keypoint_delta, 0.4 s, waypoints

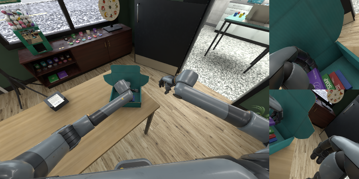R 196 515 429, -1 100 2, -28 -2 96, 45, tips 17 16 124, 26 78 125, 6 78 125, -15 78 121. L -55 630 494, 0 100 3, -4 3 -100, 53, tips 17 -9 123, 26 -78 125, 6 -78 124, -15 -79 121. Base. Head -6 50. Camera 736, 0 77 64, 100 0 0

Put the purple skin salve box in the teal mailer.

R499500500502499495500499504t500500500i501500500m500500500r500500500 L499542498503501516501501487t501479498i499511498m500506499r500502500 B500500500
